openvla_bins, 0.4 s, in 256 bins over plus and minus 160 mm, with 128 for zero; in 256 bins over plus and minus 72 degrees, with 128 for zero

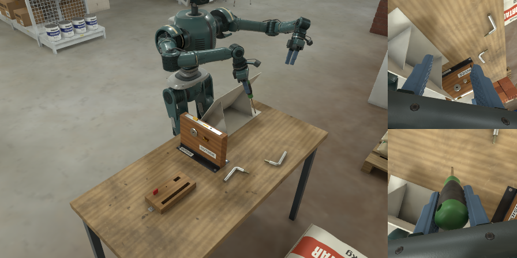R 268 -200 1585, 35 76 55, -18 63 -76, 33. L 523 -365 1743, -28 94 20, 13 25 -96, 54. Base. Camera 1131, 0 -80 -60

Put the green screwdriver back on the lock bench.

189 123 190 124 123 103 1 90 181 116 125 91 143 126 128 128 128
